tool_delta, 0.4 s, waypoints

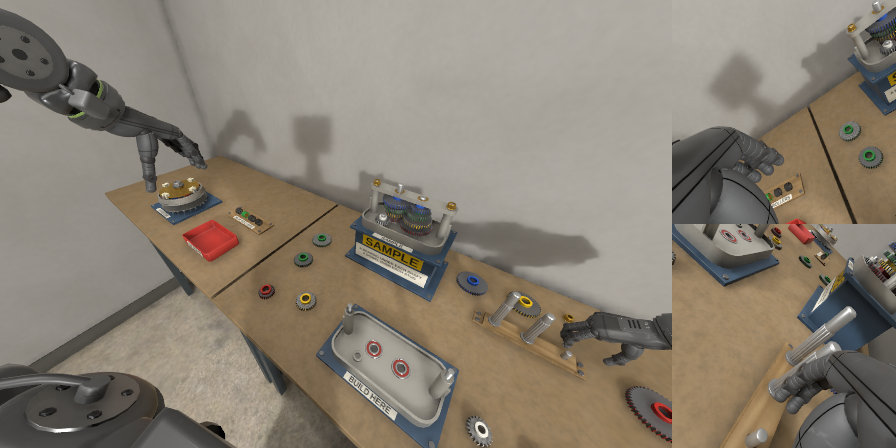R 525 497 204, -1 100 0, -80 -1 60, 52, tips 12 7 104, 20 72 106, 5 71 106, -8 34 55, -17 33 50. L -282 177 370, 0 100 0, -39 0 -92, 81, tips 13 10 103, 18 -89 104, 3 -90 105, -11 -90 102, -24 -88 86. Base. Camera 572, 0 62 79, 100 0 0

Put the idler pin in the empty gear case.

R498501504500499500501t500499500i500500500m500500500r500500499l499500499 L500500500500500500500 B500500500
